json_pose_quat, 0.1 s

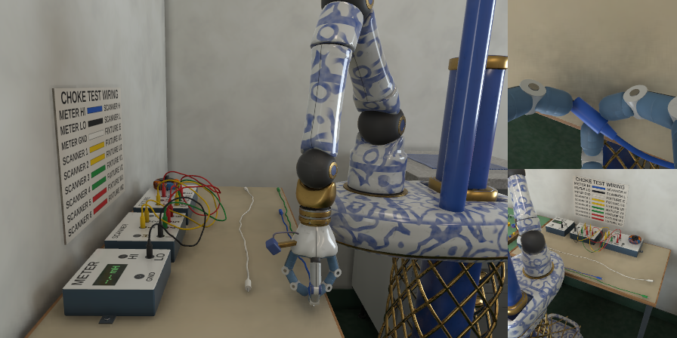R 265 281 815, -1 6 -100, -9 -99 -6, 19, tips 0 -25 132, 13 7 133, -11 6 133. Base. Camera 410 951 1210, -4 -98 -21, -100 3 3
{"arm": {"position": [0.265, 0.281, 0.815], "rotation": [0.032, -0.998, 0.047, 0.008], "gripper": 0.019, "thumb": [0.000, -0.025, 0.132], "index": [0.013, 0.007, 0.133], "middle": [-0.011, 0.006, 0.133]}, "base": [0.000, 0.000, 0.000]}

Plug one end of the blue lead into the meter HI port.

{"arm": {"position": [0.265, 0.281, 0.820], "rotation": [0.032, -0.998, 0.047, 0.009], "gripper": 0.017, "index": [0.012, 0.006, 0.132], "middle": [-0.010, 0.006, 0.132]}}
